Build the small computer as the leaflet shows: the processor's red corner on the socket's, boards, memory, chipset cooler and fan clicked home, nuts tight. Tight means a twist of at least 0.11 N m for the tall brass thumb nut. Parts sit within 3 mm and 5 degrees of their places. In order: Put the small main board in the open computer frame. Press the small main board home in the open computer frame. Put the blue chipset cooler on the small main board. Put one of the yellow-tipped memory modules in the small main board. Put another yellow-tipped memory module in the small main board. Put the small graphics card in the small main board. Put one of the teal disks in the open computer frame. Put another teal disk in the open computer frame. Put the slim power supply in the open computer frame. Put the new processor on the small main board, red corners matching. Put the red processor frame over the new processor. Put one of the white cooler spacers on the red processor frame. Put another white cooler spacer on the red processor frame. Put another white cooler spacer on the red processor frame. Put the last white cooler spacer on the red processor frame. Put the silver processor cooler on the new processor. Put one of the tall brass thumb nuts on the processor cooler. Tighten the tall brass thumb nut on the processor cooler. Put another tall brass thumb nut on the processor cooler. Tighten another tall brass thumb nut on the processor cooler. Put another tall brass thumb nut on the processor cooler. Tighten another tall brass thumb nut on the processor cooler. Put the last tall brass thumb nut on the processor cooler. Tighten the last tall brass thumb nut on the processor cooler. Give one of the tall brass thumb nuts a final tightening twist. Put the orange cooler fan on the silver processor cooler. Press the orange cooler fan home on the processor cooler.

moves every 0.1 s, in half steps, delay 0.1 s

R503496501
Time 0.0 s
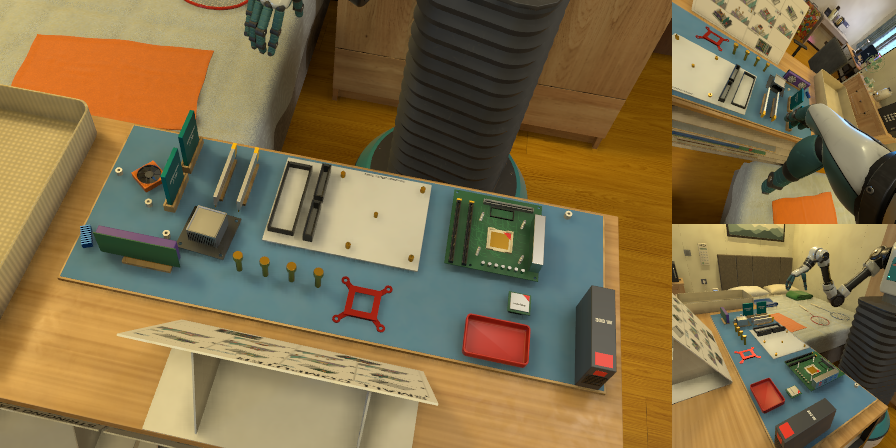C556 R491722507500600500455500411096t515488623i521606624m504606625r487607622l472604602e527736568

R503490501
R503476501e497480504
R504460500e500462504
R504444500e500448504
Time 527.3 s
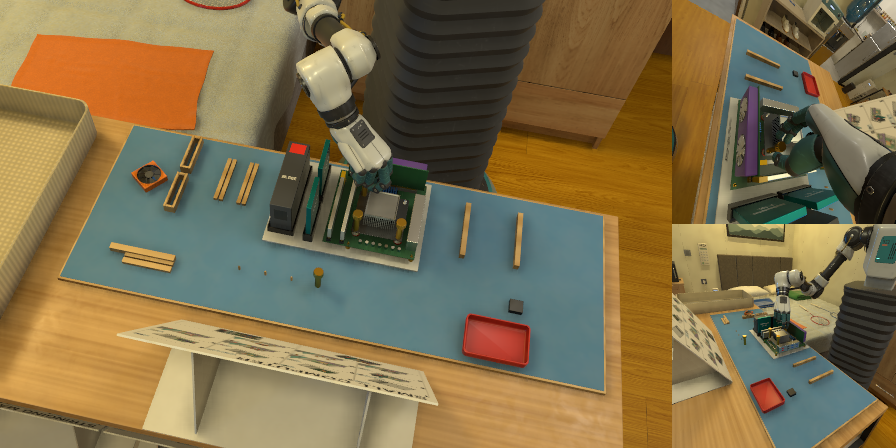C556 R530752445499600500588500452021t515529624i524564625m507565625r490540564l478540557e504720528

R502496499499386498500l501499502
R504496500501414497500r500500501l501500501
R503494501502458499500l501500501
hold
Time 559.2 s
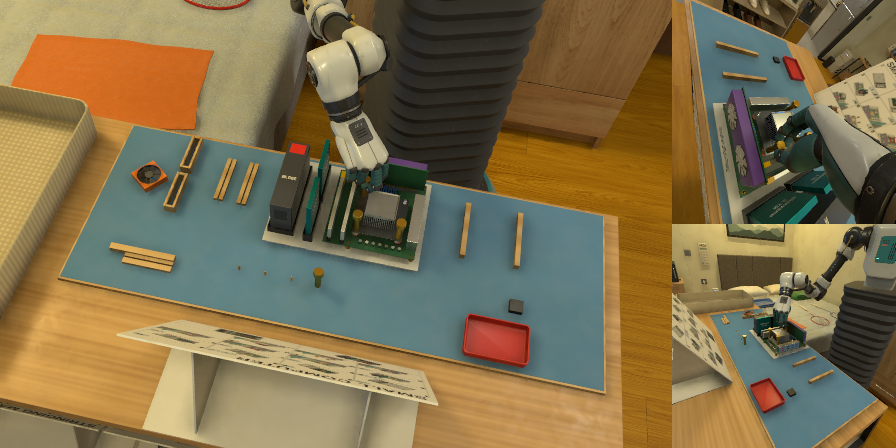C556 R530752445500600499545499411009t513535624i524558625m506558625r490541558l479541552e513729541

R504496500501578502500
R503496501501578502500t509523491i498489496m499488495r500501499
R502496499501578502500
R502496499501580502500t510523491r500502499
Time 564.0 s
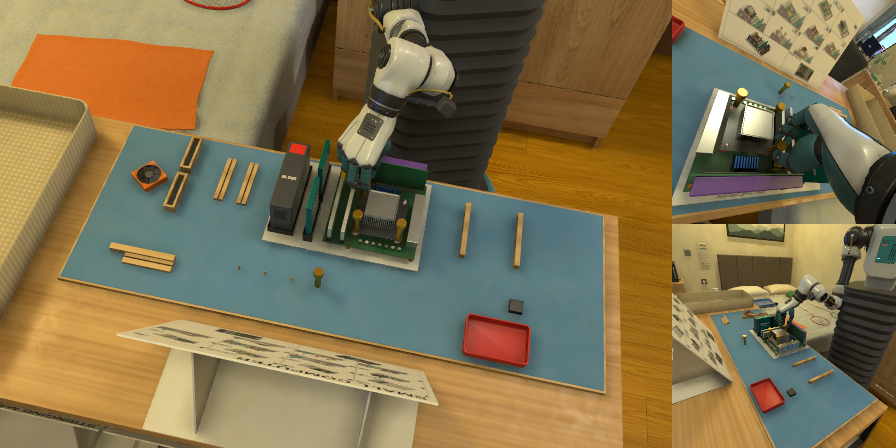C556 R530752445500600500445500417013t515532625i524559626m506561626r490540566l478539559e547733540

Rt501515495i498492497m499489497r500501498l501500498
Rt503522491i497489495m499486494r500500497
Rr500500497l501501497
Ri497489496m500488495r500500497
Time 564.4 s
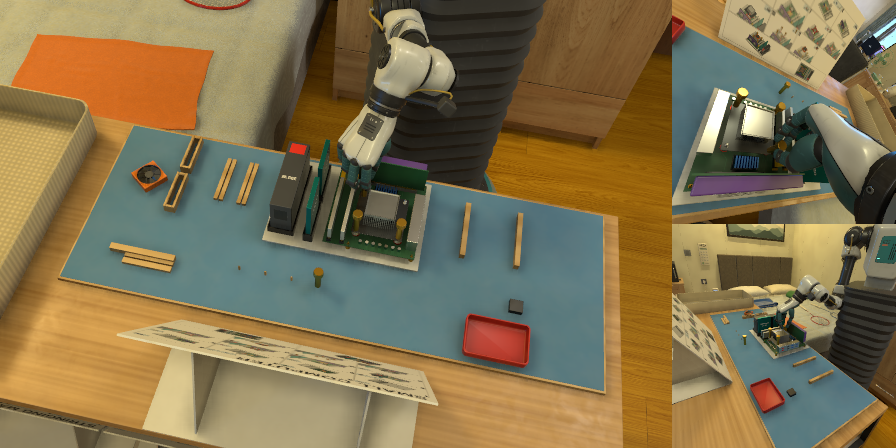C556 R530752445500600500445500417009t515535624i524558625m506558625r490540564l479540557e547733540

Rm500489495r500500497l500500498
Rr500500497l500500498
hold
R503496501500502500500r500500497l500501498
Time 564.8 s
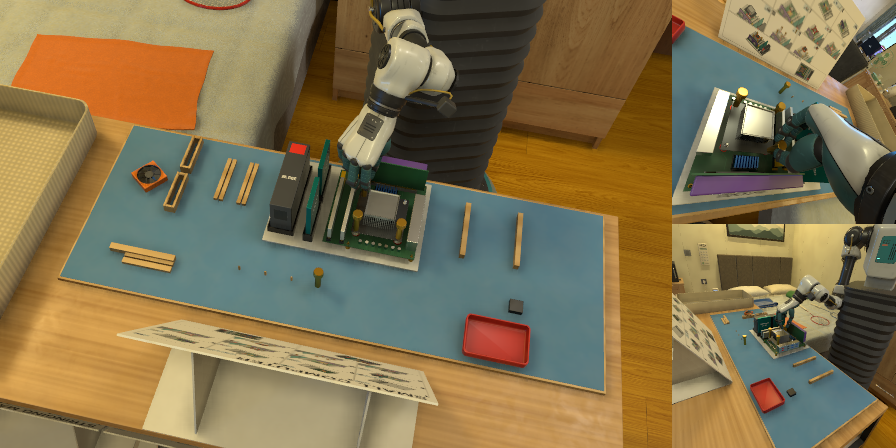C556 R530752445500600500445500417009t515535624i524558626m506559625r490540560l479540554e547733540

R503496501500512500500
R502496499500520500500
R502496499500526500500t503522491i498488495m499488494r500501498l500501498
R503496501500526500500t504525490i498487495m499486494
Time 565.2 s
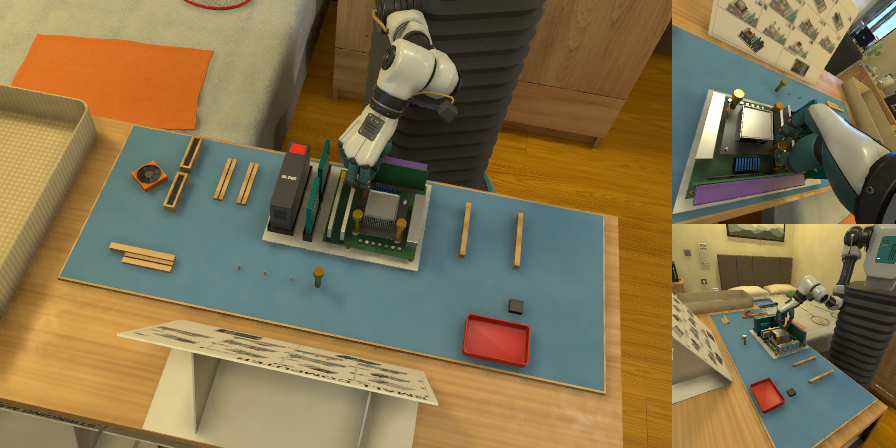C556 R530752444500600500435500424009t513534624i524557625m506559625r490540558l478541553e549732538

Rt505528488i497486495m499485493
R501496502501506502500t506529487i497486494m499484492r499502499
Rt506523491i497490496m500487494l500500499
Rt506524491m500487494
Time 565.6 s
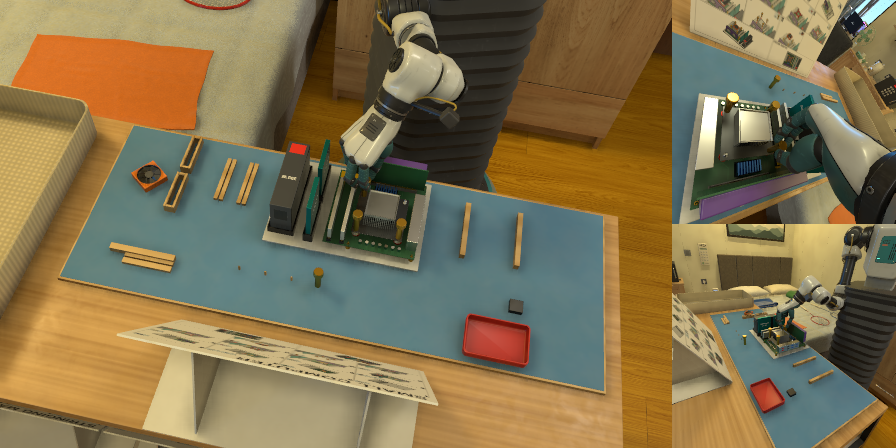C556 R531752444499600500430500429008t513535624i525556625m505558625r490542556l478542551e551732537

Rt507527489i496488495m500486493
Rt507530487i497486494m499484492
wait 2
Rt506523491i496490496m498488494
Rt504516494i497493497m498491496
Rt501506499i499497499m500497499
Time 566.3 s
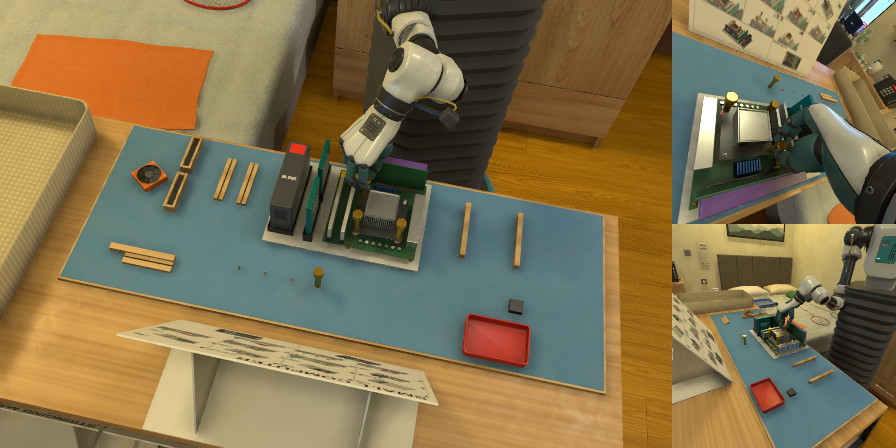C556 R530752444499600500430500429009t514534624i524557625m506559626r490543556l478542550e551732537

Rt500499500i501501500m501501500
Rt500497500i501503500m501503500
Rt500496500i501505500m501505500
Rt501493499i500509499m500508499r500500503l501498504
Rt501495500i499507500m500506499r500499504l500499503
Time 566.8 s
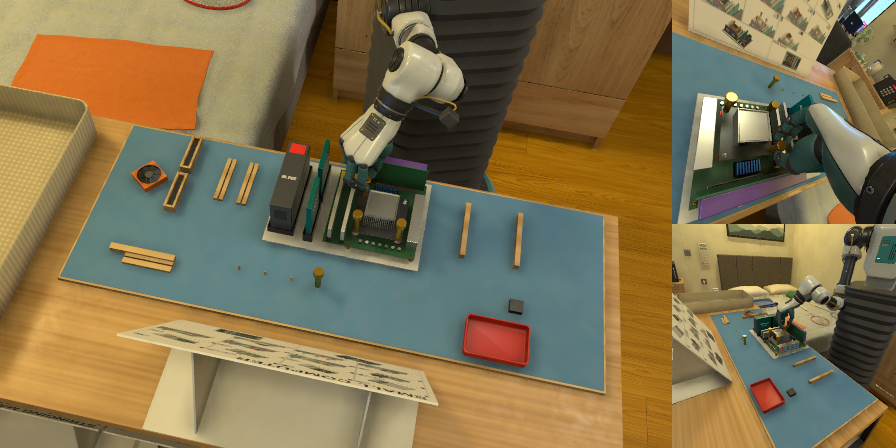C556 R530752445499600500430500429017t513530624i526561625m507563626r490543556l478542551e551732537

Rt501498500i498504500m499503500r500498507l501498506
Rm499500500r500499504l500499503
Rr500501504l500500502
Rm500499500r500500502l500500502
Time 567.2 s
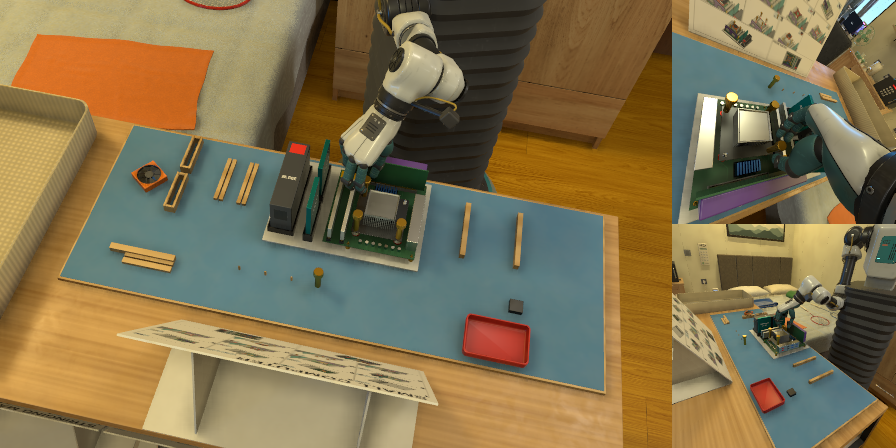C556 R530752445499600500430500429025t514527624i524567625m506567625r490541563l478540556e551732537

Rr500500502
hold
Rr500499501l501500501
Rr500499501l501500501
hold
R503496501500492500500r500500501l500500501
R501496502500478500500
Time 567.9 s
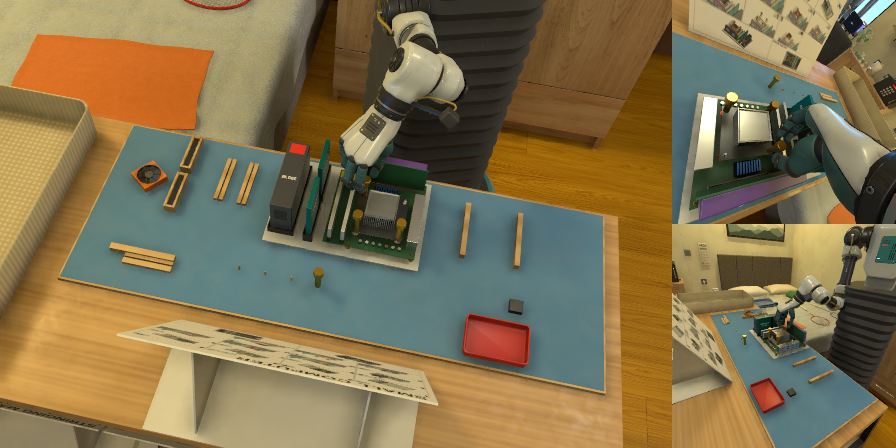C556 R530752445499600500430500428025t515527624i524567625m507566625r490540566l479539559e550732537

R501498502500470500500
R501498502498476501500
R501498502500486500500
R503496501
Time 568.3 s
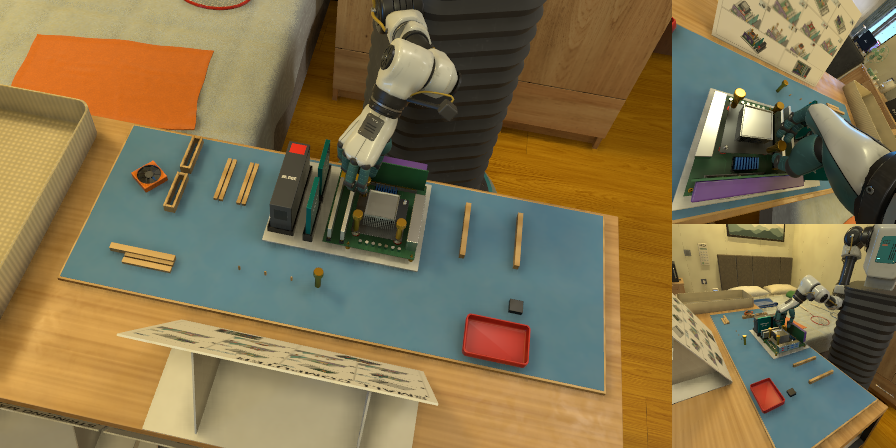C556 R530753445499600500443500418025t515527624i524567625m507566625r490541566l478539560e547733540

hold
hold
hold
Rt500505500i500496500m500495500
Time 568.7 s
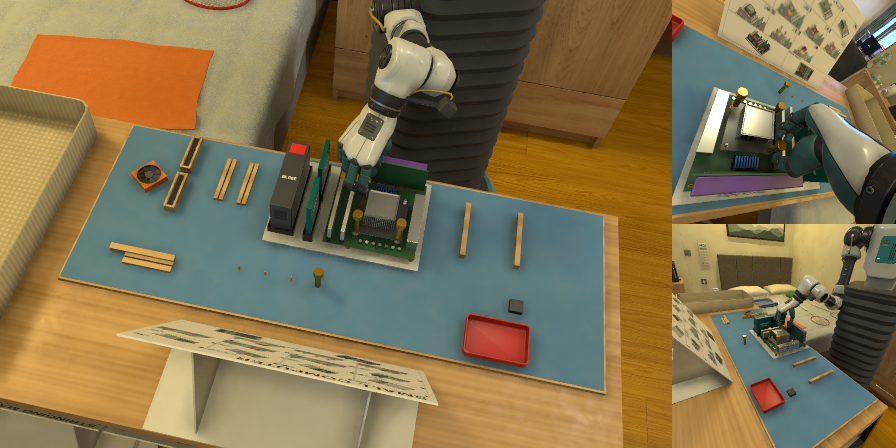C556 R530752445499600501444500417025t515527624i524567625m507566625r490541566l478539560e547733539

hold
Ri500496500m500495500
Rt500504500i500496500m500495500
Rt500504500i500496500m500495500
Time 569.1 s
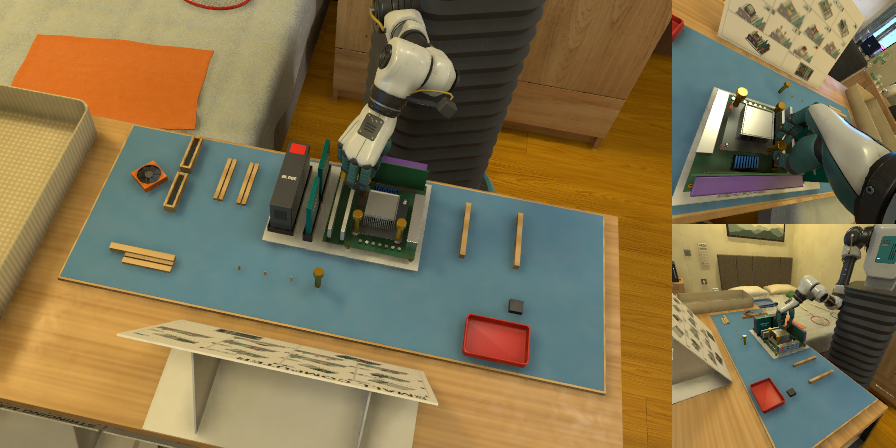C556 R530752445499600501444500417014t515532624i524562625m507561626r490541566l478539560e547733539

Rt500504500i500495500m500500499
Rt500499500i500495500
Rt501507498i499498499m499495498
Rt502518494i498493497m499489496r500500497l501500498
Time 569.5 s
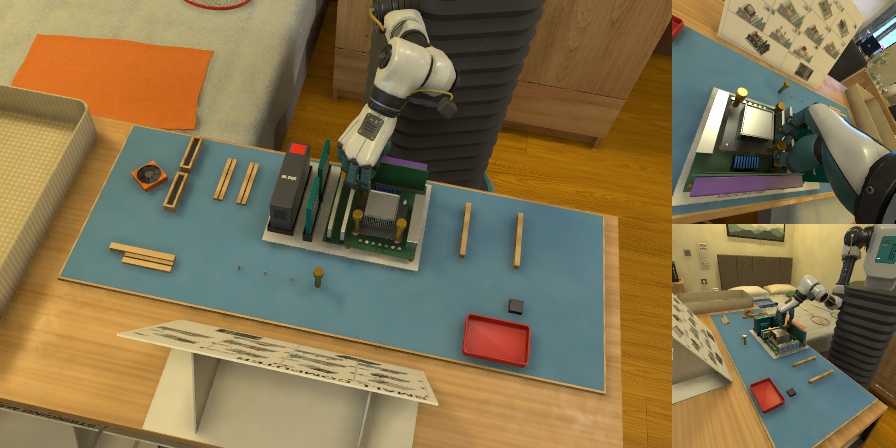C556 R530752445499600500444500417012t515533625i524559626m506561625r490541566l478539560e547733539

Rt503523491i498491496m499487495
Ri498490496r500500497l501500497
Rm500489496r500500497
Rl501500498
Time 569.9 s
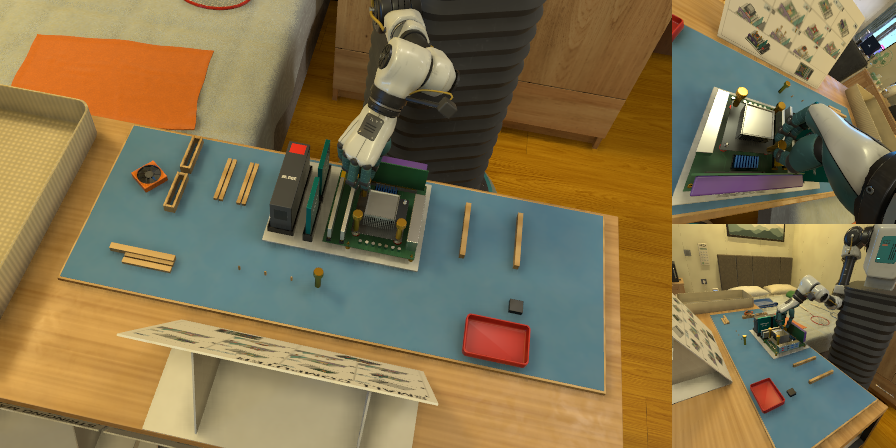C556 R530752445499600501444500417009t515535624i524559625m506558625r490540563l479539557e547733539

Rr500500497l500500498
hold
Rt502521492r500500497l500500498
R502496499499504498500
R502496499499516498500r500501497l500501498
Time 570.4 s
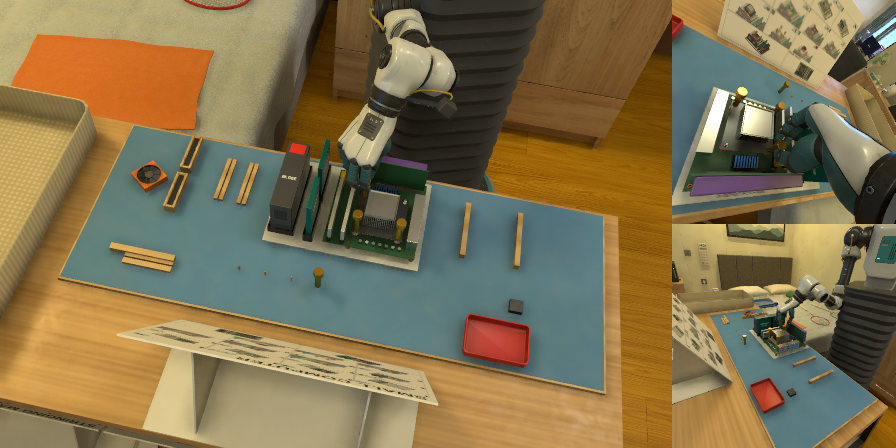C556 R530752445500600500444500417009t515535624i524559625m507558625r490540559l479539554e547733539

R503496501500524500500
R503496501501528502500t503524490i498489495m499488494l500501498
R503496501501520502500t504527488i498487495m499486493r500501499l500501499
R501496502500512500500t505529487i497487495m499485493l500501499
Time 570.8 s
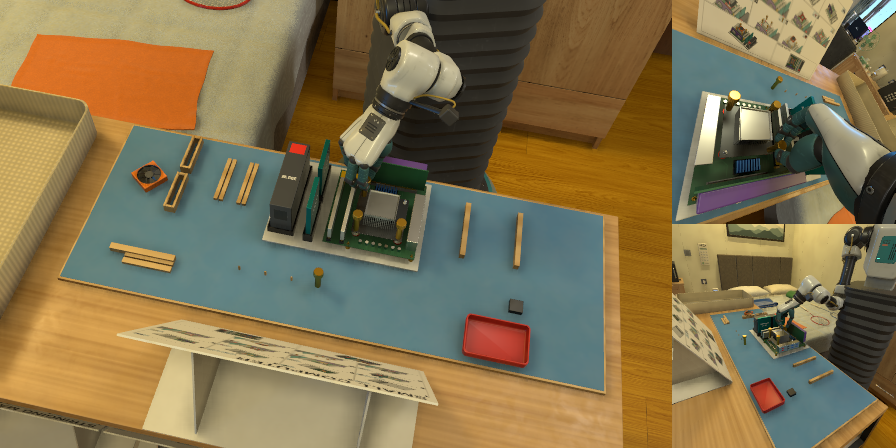C556 R530752445499600501431500428008t513535624i524558625m507559625r490541557l478541551e550732537

R501496502t506529487m499485492r499501499
Rt507529487r499501499
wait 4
R501496502
hold
hold
Rt504516495i499493498m498492497
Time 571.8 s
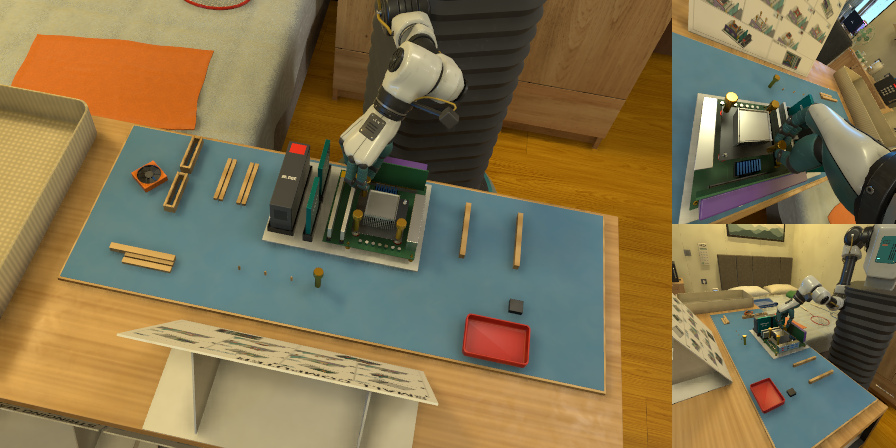C556 R530752445500600500430500429009t513535624i524558625m507559625r490542556l478542551e550732537

Rt499500500i500499500m500499500
Rt500498500i500502500m500502500
Rt500496500i500504500m501504500
Rt501494500i500508500m500507500r500499502l500499501
Rt502494500i499508500m500507500r501497503l501497503
Rt502497500i499504500m499503500r500499506l501498505
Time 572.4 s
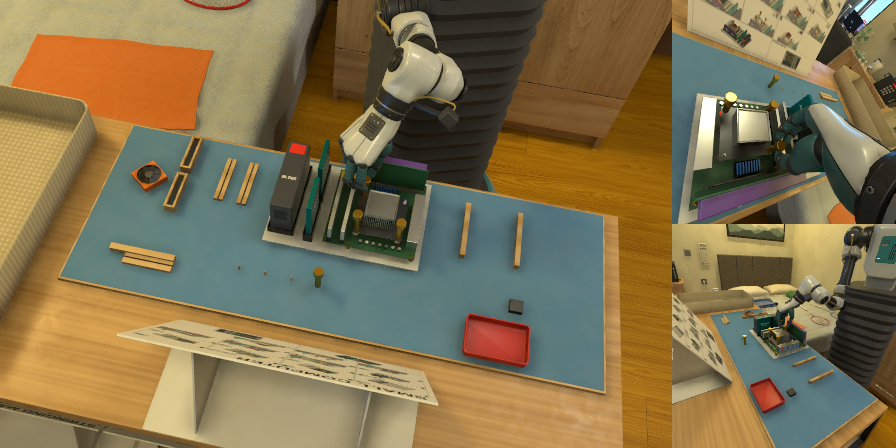C556 R530752445500600500430500429021t513529624i524565625m508565626r490542557l478541552e550732537

Rr500499504l501499503
Ri500499500r500500503l500500502
Rr500500502l500500502
Rr500500502
Rr500500502
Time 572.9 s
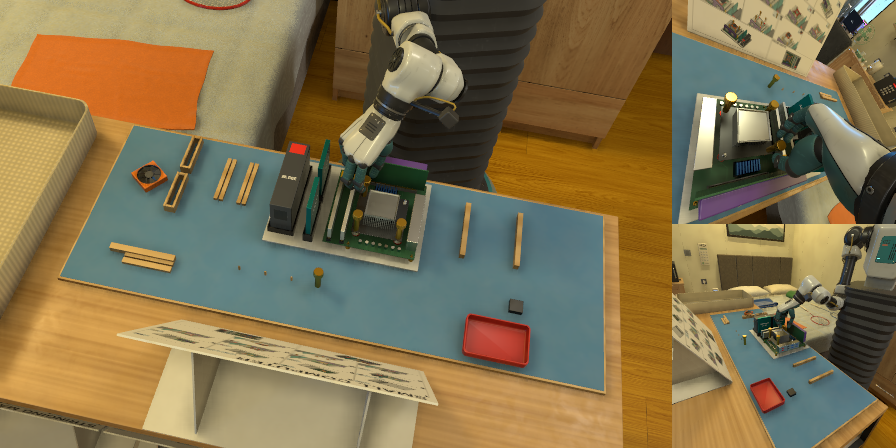C556 R530752445500600500430500429024t514527624i523567625m507567626r490540563l478539557e550732537

Rr500500502l501500502
Rr500500502
Rr500500502
R501494502l500500501
R501484502
R501472502
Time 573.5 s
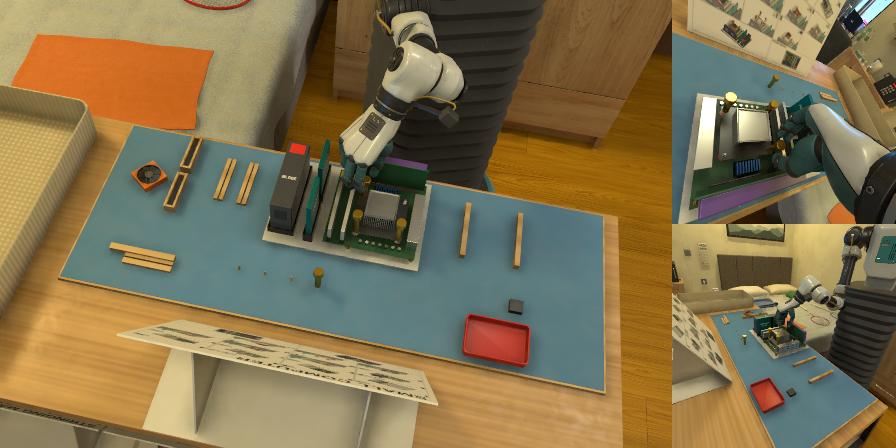C556 R530751445500600500430500429024t514527624i523567625m507566626r490540566l479539559e550732537

R502468499
R503472501
R503480501
R503488501
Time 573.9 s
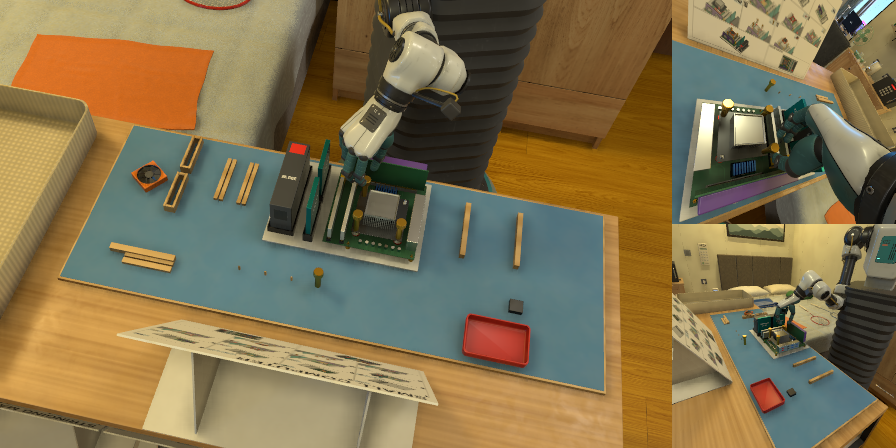C556 R530746445500600500430500429024t514527624i523567625m507566626r490540566l479539559e551731535

hold
hold
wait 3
R492490482498486501500t501497500i500503500m500503500
R482484462498470501500
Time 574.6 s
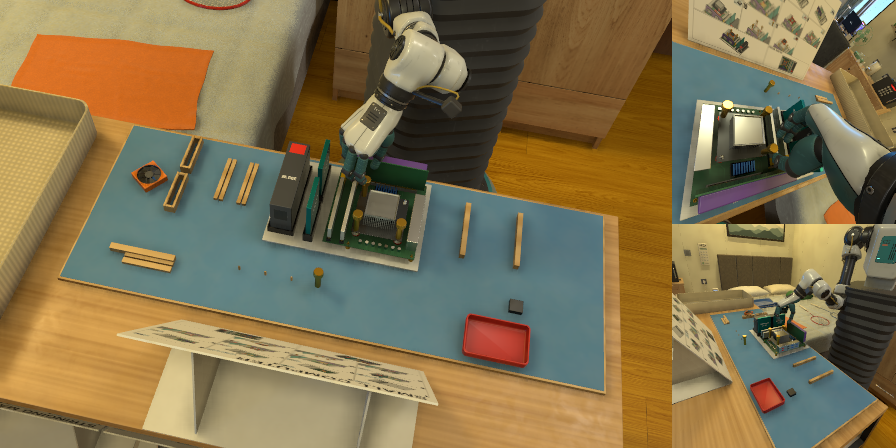C556 R530746444500600501430500428025t514527624i523567625m507567626r490540566l479539559e550731534

R475488450500462500500
R475496445500462500500t500499500
R477500445500462500500
R478502446500462500500
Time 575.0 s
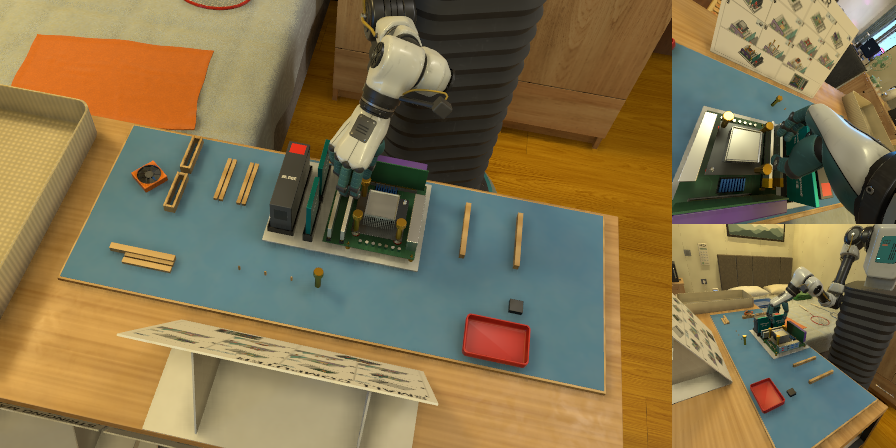C556 R525745434499600500451500413030t515524624i523570625m507569626r490540566l479539559e538729527

R479504448498462501500
R477504449497462499500
R477504449499462498500
R476504447499462498500
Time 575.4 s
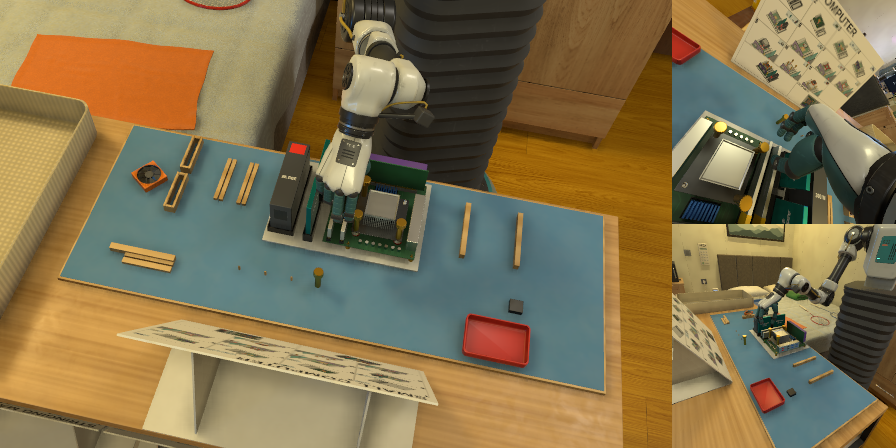C556 R520746422500600500476500403030t515524624i523570625m507569626r490540566l479539559e527724520

R476508447497462499500
R477510449498462501500
R477510449498462501500
R476510447497462499500
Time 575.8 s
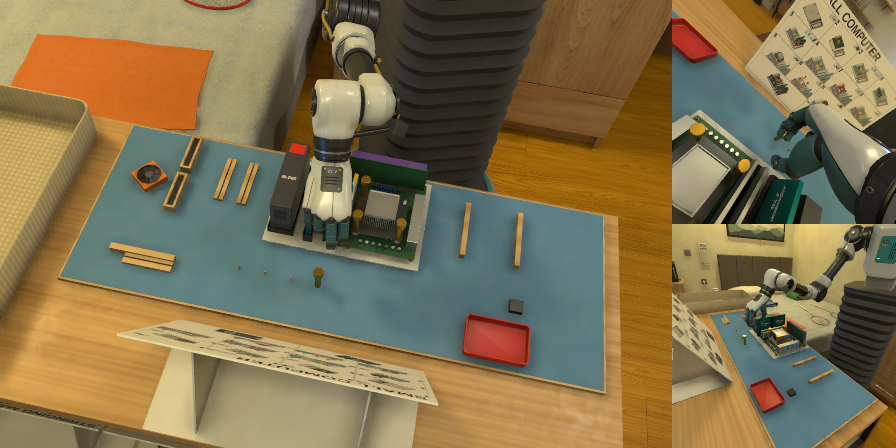C556 R515749411500600501503501400030t515524624i523570625m507569626r490540566l479539559e521717511

R477514449497462499500
R478518453498464501500
R487516469498476501500
R494510485498488501500
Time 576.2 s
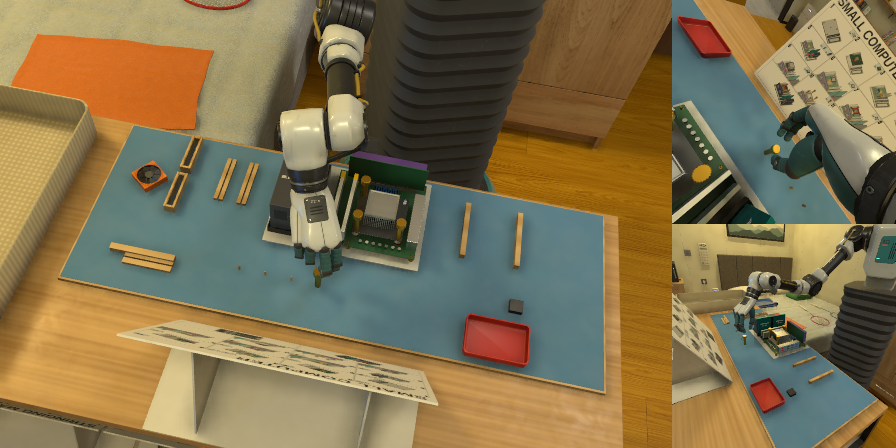C556 R510753400500600500530500405030t515524624i523570625m507569626r490540566l479539559e519707500

R499504498
hold
R503496503500500500500
hold
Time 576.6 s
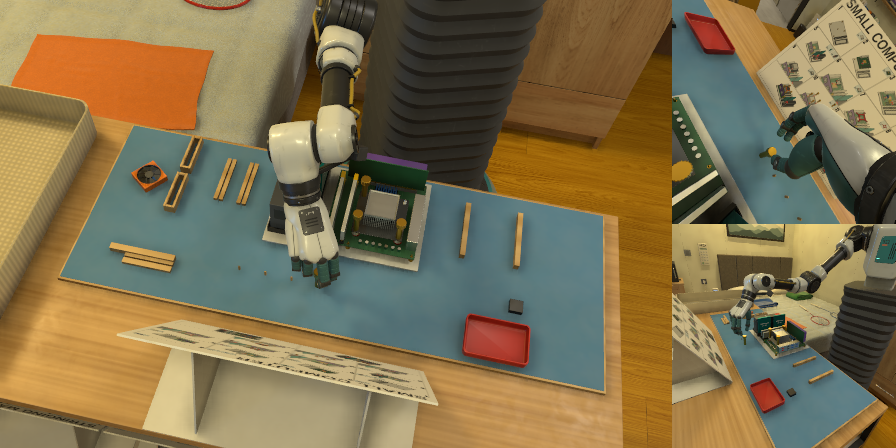C556 R510754399500600500531500405030t515524624i523570625m507569626r490540566l479539559e519706499

hold
hold
hold
R499512509
R497528514
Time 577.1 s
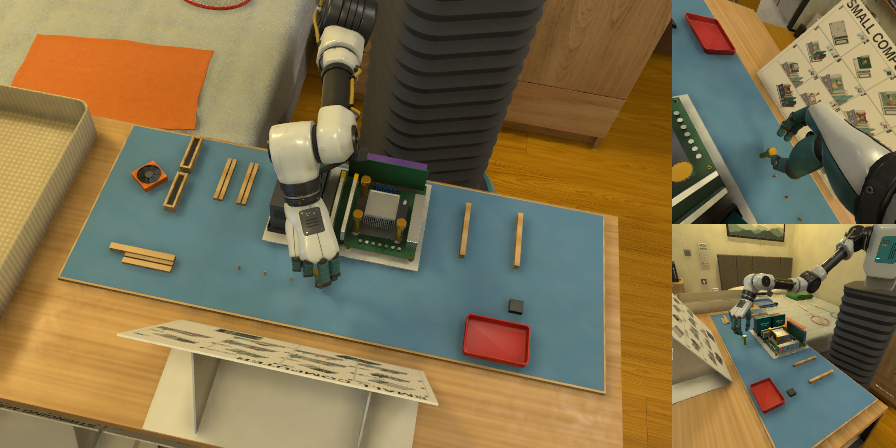C556 R510754399500600500531500405030t515524624i523570625m507569626r490540566l479539559e519707499

R499530513
R500518506
R503510503
R503504501
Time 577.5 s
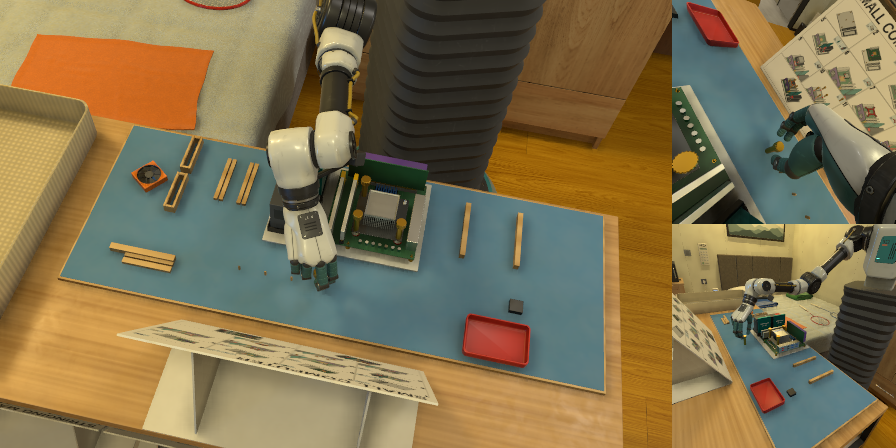C556 R509760401500600500531500405030t515524624i523570625m507569626r490540566l479539559e520708500

R503500501
hold
hold
hold
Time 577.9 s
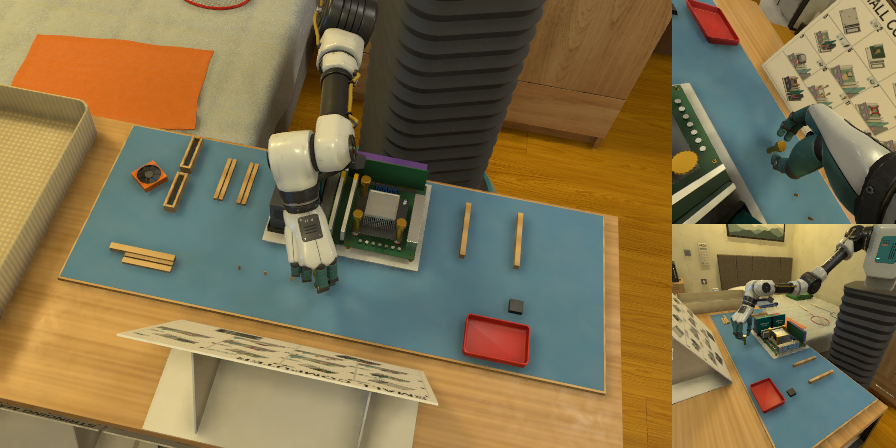C556 R509761401500600500531500405030t515524624i523570625m507569626r490540566l479539559e520708500

hold
Rt500505500i500496500m500494500
hold
Ri500496500m500494499
Rt500504500i500496500m500494499
Ri500496500m500495500
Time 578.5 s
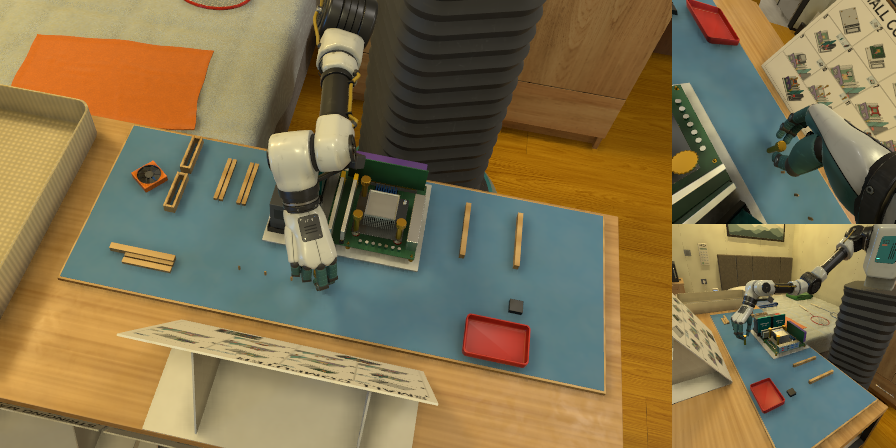C556 R509761401500600500531500405019t515530624i523565625m507562625r490540566l479539559e520708500

Rt500504500i500495500m500496500
Rt500504500i500495500m499500500
Rt500499500i500495500
Ri500495500
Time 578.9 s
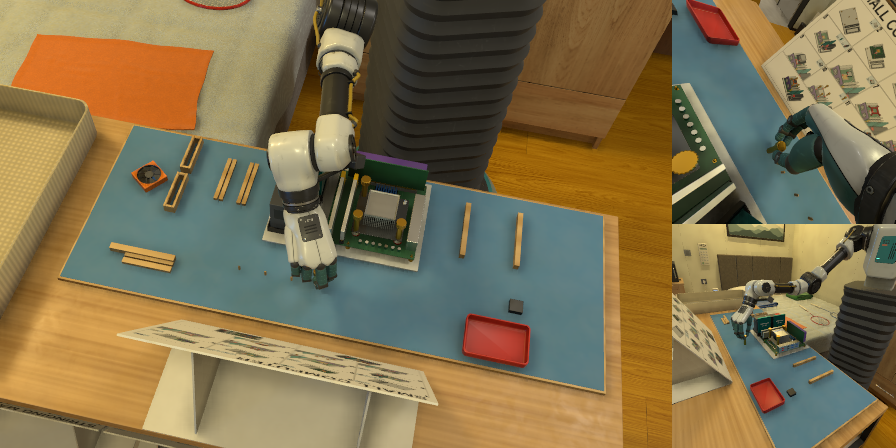C556 R509761401500600500531500405013t515532625i524559626m506561625r490540566l479539559e520708500

Rt500503499i500499499m500498499
Rt500509498i499498499m500496499r500500498l500500498
Rt500507499i500500499m500498499r500500497
R502488504t500505499m500497499l501500497
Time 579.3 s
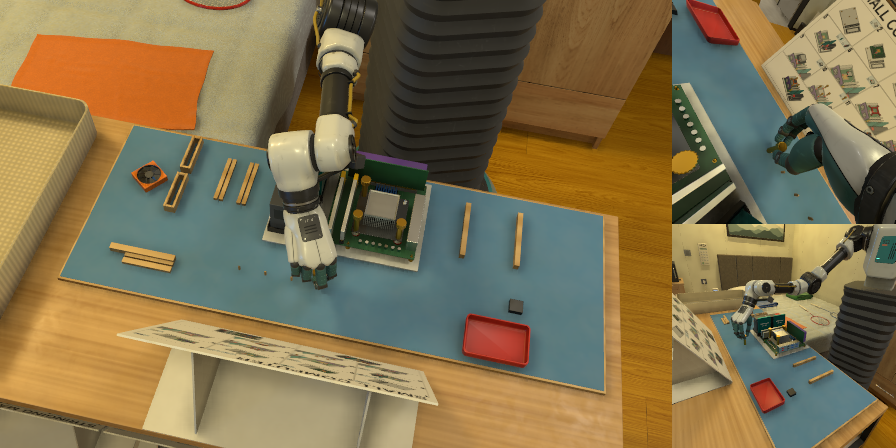C556 R509761401500600500531500405011t515533624i523558625m506560625r490540564l478539558e520708500

R502474504i500498499r500500497
R501472502l501501498
Rr500501498l500501498
R503492503r500501498
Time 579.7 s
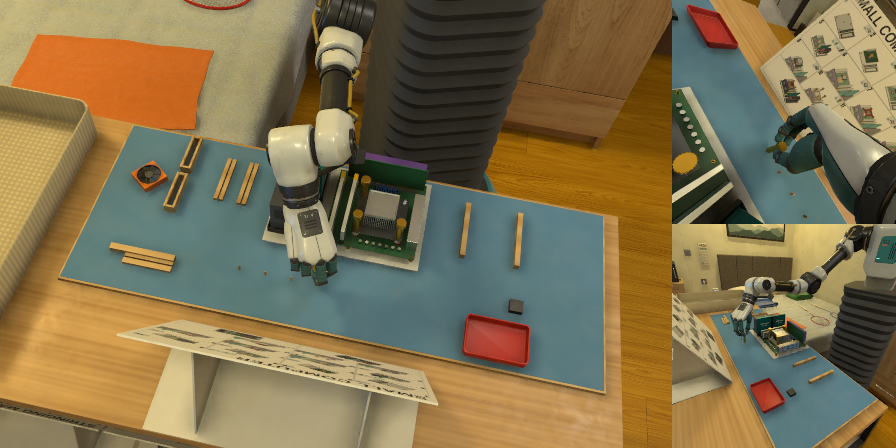C556 R509758401500600500531500405011t515533624i524558625m506560625r490540561l479540555e519708501

Rl500501499
Rt500505499r500501498
R502492504500498500500m500496499l500500499
R505478511498494501500l500500499
R509462522499488503500m500496498
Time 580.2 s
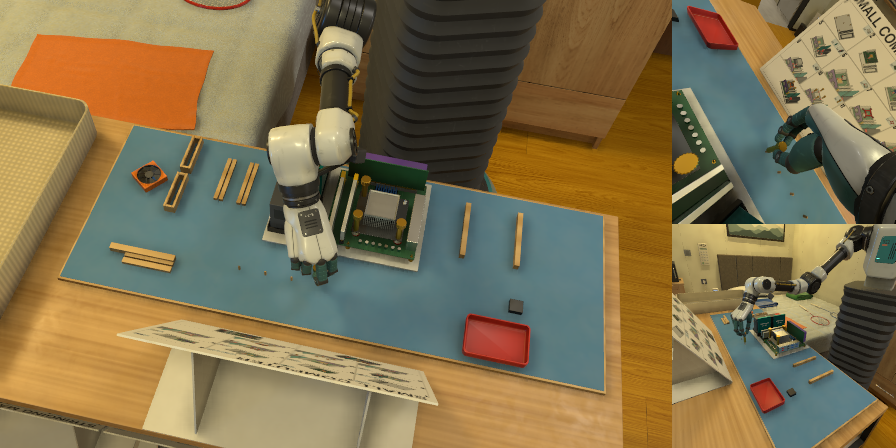C556 R509757401500600500532500405011t515533624i524558625m506560626r490542559l479540554e518708501

R515454541501476502500
R518452553501468502500t500506498m500496498
R520456559500464500500r500501499l500500499
R523462560502462499500
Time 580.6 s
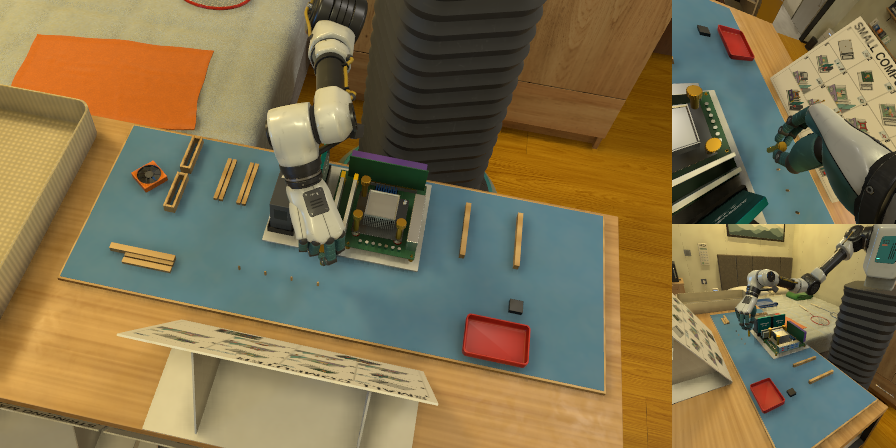C556 R512748409499600499548500412011t515533624i524558625m506560625r490542559l478541553e512712508

R523464562503460501500m500495498l500501499
R521468561501462502500
R521470561500462500500
R521472561502462499500
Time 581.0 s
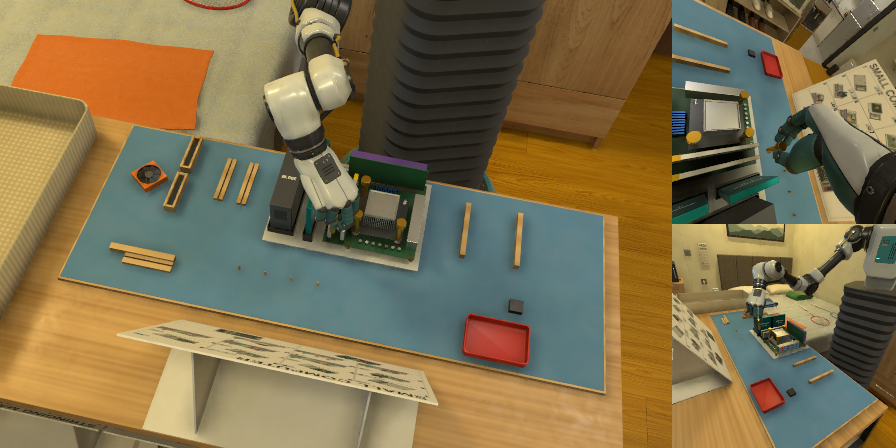C556 R516742421498600499570501428011t516533624i524558625m506560625r490543558l478541552e505713515

R523474562502462499500
R523476562501462502500
R523478562501460502500
R521480561500462500500
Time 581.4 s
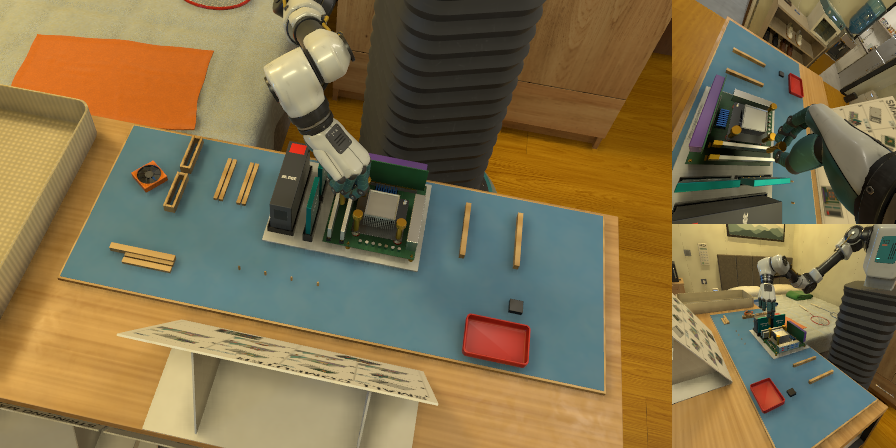C556 R520737433497600498586502450011t516533624i524558625m506560625r490543558l478541552e499713520

R521484561500462500500
R519488557500464500500
R515496541502474499500
R510502524502486499500
